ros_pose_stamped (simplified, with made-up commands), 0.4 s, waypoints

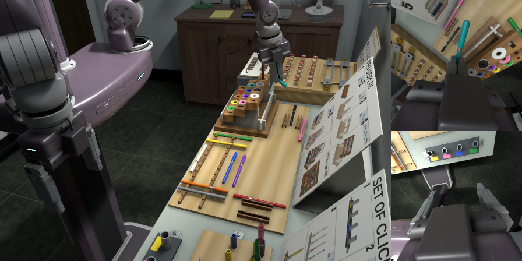R 251 -341 1095, 0 0 -100, 0 -100 0, 94. L 484 383 978, 20 9 -98, -86 -45 -22, 8. Base. Camera 612 -634 1459, -33 76 -56, 93 35 -8
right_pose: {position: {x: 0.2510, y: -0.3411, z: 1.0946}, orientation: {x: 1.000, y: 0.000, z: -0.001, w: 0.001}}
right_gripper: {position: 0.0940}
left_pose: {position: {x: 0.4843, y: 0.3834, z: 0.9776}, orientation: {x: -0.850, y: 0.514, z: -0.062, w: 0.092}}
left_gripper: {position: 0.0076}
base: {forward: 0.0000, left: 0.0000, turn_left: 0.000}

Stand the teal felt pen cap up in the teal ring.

right_pose: {position: {x: 0.2513, y: -0.3414, z: 1.0945}, orientation: {x: 1.000, y: 0.000, z: 0.000, w: 0.000}}
left_pose: {position: {x: 0.4335, y: 0.3737, z: 0.9971}, orientation: {x: -0.930, y: 0.281, z: -0.174, w: 0.160}}
left_gripper: {position: 0.0000}
base: {forward: 0.0000, left: -0.0001, turn_left: 0.000}
